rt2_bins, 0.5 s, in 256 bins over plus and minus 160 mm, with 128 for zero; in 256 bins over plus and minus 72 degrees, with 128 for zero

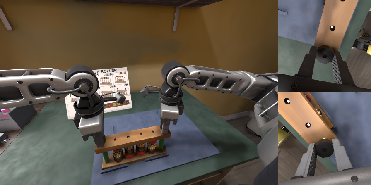R 306 -255 910, 0 0 -100, 77 -63 0, 30. L 367 -31 914, 0 0 -100, -98 20 0, 30. Base. Camera 119 -43 1217, 76 -41 -51, -48 -88 0

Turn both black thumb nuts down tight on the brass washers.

0 128 128 128 128 128 48 205 128 128 128 128 128 48 206 128 128 128
